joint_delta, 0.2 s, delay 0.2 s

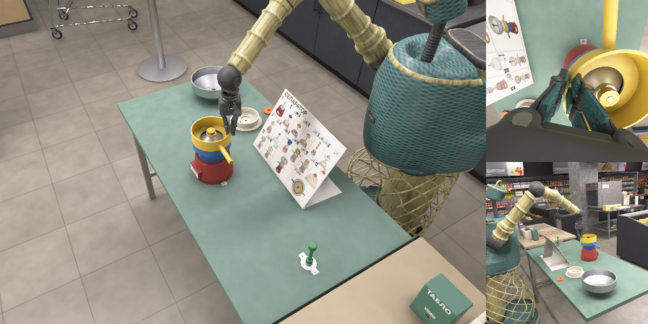R joints 138 5 30 91 -29 -56 130, 787 -15 225, 1 -1 -100, 100 -4 1, 9. Torso joints 542. Base. Camera 940 1122 1192, -12 -69 -71, -98 17 0

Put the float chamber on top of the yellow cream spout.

R504501500501502498499509 B500500500
